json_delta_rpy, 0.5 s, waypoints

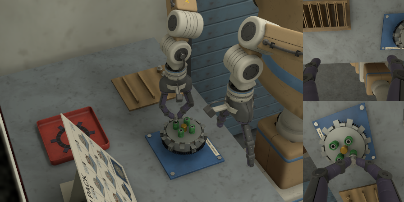R 384 -93 140, -1 -1 -100, 94 -34 -1, 6, tips 0 -11 145, 0 11 147. L 347 171 249, 0 0 -100, 0 -100 0, 126, tips 0 75 146, 0 -74 147. Base. Camera 859 921 1128, -28 -71 -64, -92 39 -3

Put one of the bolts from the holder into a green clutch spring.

{"right": {"position": {"x": 0.5, "y": -2.3, "z": -3.2}, "rotation": {"roll": 0.3, "pitch": -0.1, "yaw": 0.0}, "grip": 0.00, "thumb": {"thumb_x": 0.0, "thumb_y": 14.8, "thumb_z": -7.0}, "index": {"index_x": 0.0, "index_y": -24.9, "index_z": -12.9}}, "left": {"position": {"x": 0.0, "y": 0.1, "z": 0.0}}}
